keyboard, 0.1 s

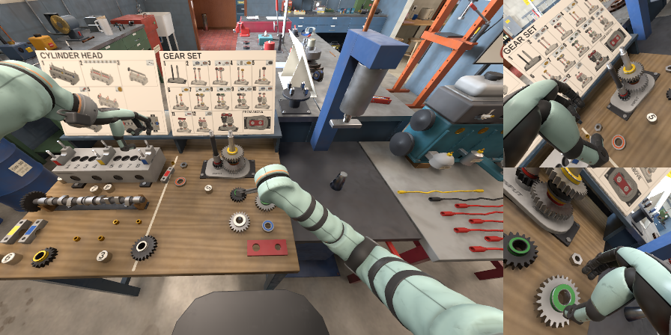R 52 477 314, 0 100 0, 15 0 99, 51, tips 13 8 105, 20 72 105, 6 72 105. L -284 286 343, 22 97 -5, -30 1 -95, 29, tips 13 -11 91, 13 -68 92, 5 -37 62. Base. Head -1 41. Camera 548, 0 75 66, 100 0 0

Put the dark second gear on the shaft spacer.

R> r1 e1 L> a20 f4 s12 q1 l1
